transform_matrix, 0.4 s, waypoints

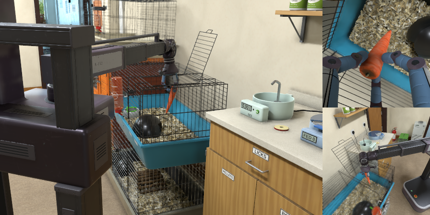R 845 -144 923, 2 -13 -99, 76 65 -7, 29, tips 0 -24 146, 16 10 145, -20 11 146. Camera -918 -661 1367, 91 30 -29, 32 -95 1
matrix: -0.654 0.756 0.021 0.845 0.749 0.650 -0.129 -0.144 -0.111 -0.068 -0.991 0.923; gripper: 0.029; thumb: 0.000 -0.024 0.146; index: 0.016 0.010 0.145; middle: -0.020 0.011 0.146

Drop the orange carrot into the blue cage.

matrix: -0.654 0.757 0.021 0.845 0.749 0.650 -0.129 -0.144 -0.111 -0.068 -0.991 0.875; gripper: 0.013; thumb: -0.001 -0.013 0.141; index: 0.016 0.008 0.145; middle: -0.009 -0.002 0.139
